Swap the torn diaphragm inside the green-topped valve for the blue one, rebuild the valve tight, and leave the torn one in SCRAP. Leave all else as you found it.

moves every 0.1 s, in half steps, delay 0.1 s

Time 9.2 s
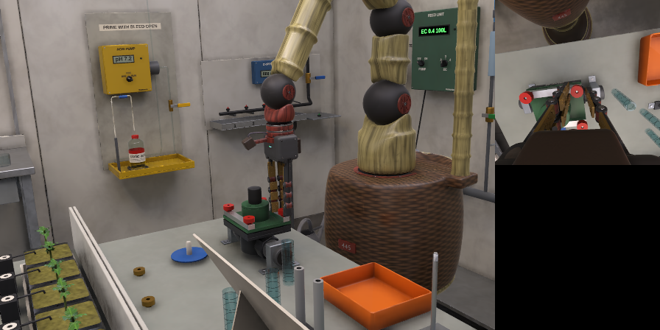C513 R517593546500600501536500407034e569441582

R501498504498508500500
R501498504500550500500
R501496504500596500500
R500496502500624500500
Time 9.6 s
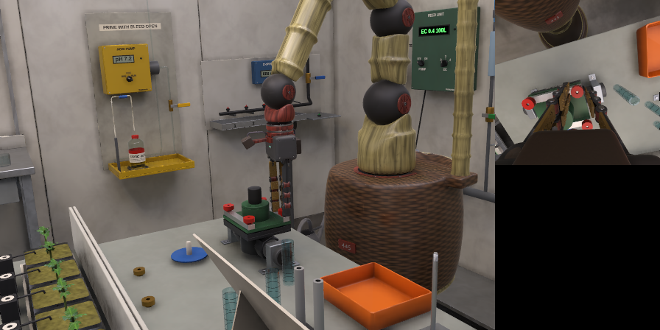C513 R517593546500600500515500401034e569441582

R500498502500630502500
R500498502502630502500
R500498502500628500500
R500496502500628500500
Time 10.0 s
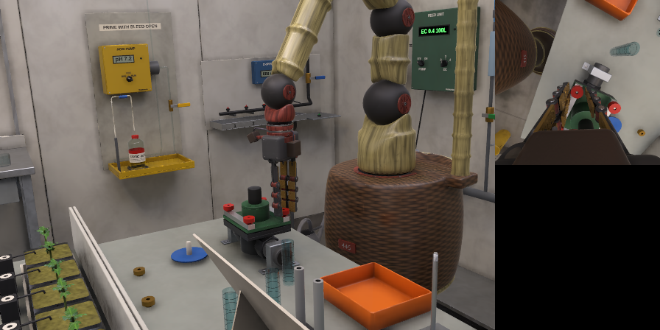C513 R517593546500600500433500426034e570441582

R501498504500630500500
R501496504500630500500
R501498504500630500500
R501496504502628500500
